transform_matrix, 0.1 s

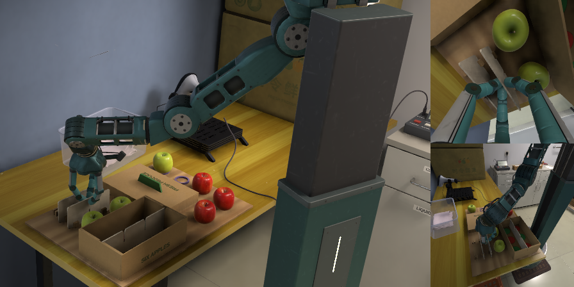R 406 375 817, 0 0 -100, -75 66 0, 4, tips 0 -9 153, 11 6 153, -9 5 153. Base. Camera -961 928 1714, 74 -52 -44, -54 -84 9
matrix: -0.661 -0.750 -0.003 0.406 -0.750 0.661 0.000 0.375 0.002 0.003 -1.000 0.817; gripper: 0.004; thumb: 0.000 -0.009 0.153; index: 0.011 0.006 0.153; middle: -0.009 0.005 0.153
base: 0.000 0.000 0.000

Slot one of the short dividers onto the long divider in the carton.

gripper: 0.000; thumb: 0.000 -0.005 0.151; index: 0.007 0.004 0.150; middle: -0.002 0.001 0.150
